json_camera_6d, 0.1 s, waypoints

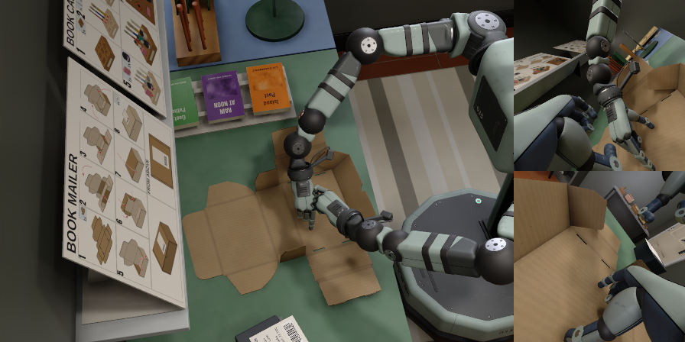R 136 112 1888, 7 57 82, 10 81 -57, 52, tips 17 -7 103, 13 79 106, 5 37 63, -9 33 55. L 161 88 1759, -26 17 95, 58 81 1, 29, tips 13 -11 90, 13 -68 91, 6 -37 63, -8 -34 55. Base. Camera 1653, -7 -55 -83
{"right": {"position": [0.136, 0.112, 1.888], "rotation": [0.993, -0.119, 0.004, 0.100, 0.814, -0.573], "gripper": 0.052, "thumb": [0.017, -0.007, 0.103], "index": [0.013, 0.079, 0.106], "middle": [0.005, 0.037, 0.063], "ring": [-0.009, 0.033, 0.055]}, "left": {"position": [0.161, 0.088, 1.759], "rotation": [0.772, -0.556, 0.307, 0.581, 0.814, 0.012], "gripper": 0.029, "thumb": [0.013, -0.011, 0.090], "index": [0.013, -0.068, 0.091], "middle": [0.006, -0.037, 0.063], "ring": [-0.008, -0.034, 0.055]}, "base": [0.000, 0.000, 0.000]}

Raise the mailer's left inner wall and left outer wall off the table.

{"right": {"position": [0.139, 0.120, 1.907], "rotation": [0.993, -0.116, -0.009, 0.093, 0.841, -0.533], "gripper": 0.050, "thumb": [0.018, -0.006, 0.103], "index": [0.012, 0.076, 0.107], "middle": [0.005, 0.037, 0.063], "ring": [-0.009, 0.033, 0.056]}, "left": {"position": [0.171, 0.126, 1.754], "rotation": [0.771, -0.558, 0.307, 0.578, 0.815, 0.032], "gripper": 0.028, "thumb": [0.013, -0.011, 0.091], "index": [0.013, -0.068, 0.091], "middle": [0.006, -0.036, 0.063], "ring": [-0.008, -0.034, 0.055]}, "base": [0.000, 0.000, -0.001]}
